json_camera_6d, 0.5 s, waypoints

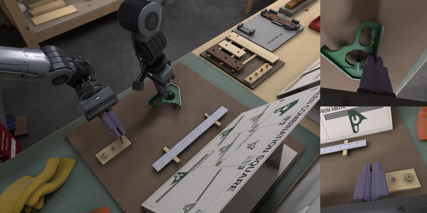R -113 72 648, 58 81 0, -74 53 -41, 4. L 6 -59 777, 15 49 86, -73 -53 43, 2. Base. Camera 622, -1 -63 -78
{"right": {"position": [-0.113, 0.072, 0.648], "rotation": [0.328, -0.239, -0.914, -0.745, 0.530, -0.406], "gripper": 0.004}, "left": {"position": [0.006, -0.059, 0.777], "rotation": [-0.667, 0.692, -0.276, -0.729, -0.530, 0.434], "gripper": 0.002}, "base": [0.000, 0.000, 0.000]}

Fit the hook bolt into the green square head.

{"right": {"position": [-0.105, 0.076, 0.639], "rotation": [0.297, 0.012, -0.955, -0.818, 0.519, -0.248], "gripper": 0.000}, "left": {"position": [0.007, -0.055, 0.762], "rotation": [-0.366, 0.840, -0.401, -0.927, -0.287, 0.243], "gripper": 0.000}, "base": [0.000, 0.000, 0.000]}
